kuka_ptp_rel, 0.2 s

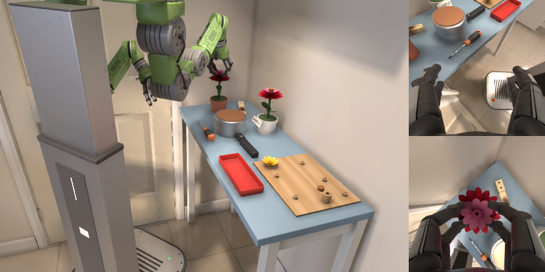R joints -9 13 76 26 42 -118 129, 655 -98 211, 32 9 -94, 18 -98 -3, 40, tips 18 -28 146, 18 28 146, -18 21 145, -18 -21 145. L joints 2 -30 52 102 162 157 137, 364 37 150, -1 -69 -73, -100 0 2, 126, tips 18 74 147, 18 -74 147, -18 -74 147, -18 74 147. Torso joints 736. Base. Camera -639 -762 644, 76 44 -48, 51 -86 2

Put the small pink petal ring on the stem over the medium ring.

R: GRIP(40.9)
R: SET_thumb({thumb_x 0.0, thumb_y -3.0, thumb_z 0.0})
R: SET_index({index_x 0.0, index_y 5.1, index_z 1.0})
R: SET_ring({ring_x 0.0, ring_y -1.2, ring_z 0.0})
